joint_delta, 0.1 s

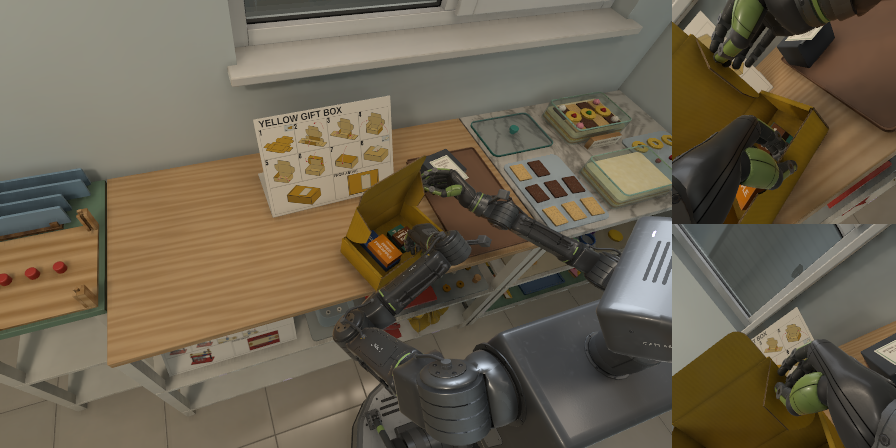R joints 35 37 -48 99 17 -7 106, 569 -42 189, 25 96 -16, 95 -21 23, 0, tips 16 45 121, 21 71 125, 4 48 124, -12 51 122, -27 53 109. L joints 39 12 -58 111 9 -98 55, 443 -9 58, 2 0 -100, -99 11 -2, 0, tips 20 -41 124, 23 -55 125, 8 -49 124, -12 -44 119, -28 -50 109. Torso joints 392. Base. Camera -2 466 980, 53 -24 -82, -31 -95 7

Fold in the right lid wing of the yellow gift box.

R505499494497502503500501t500503500i500495499m500499499r500501500l499501500 L492501494489503515499500t501462478i497521489m497510494r500500500l500500500 B500500500
